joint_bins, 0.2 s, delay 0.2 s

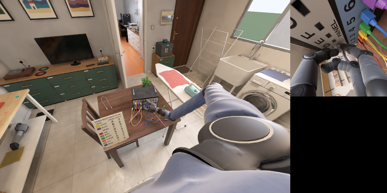R joints 51 58 -118 82 60 3 -69, 793 -434 899, 90 43 -6, -29 49 -82, 0, tips 0 -11 167, 15 14 177, -15 -25 119. Torso joints 918. Base. Camera 124 -54 1738, 61 -39 -69, -54 -84 0

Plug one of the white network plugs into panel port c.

128 128 128 129 128 128 128 8 128 121 129 128 129 129 128 128 128 128 128 128 128
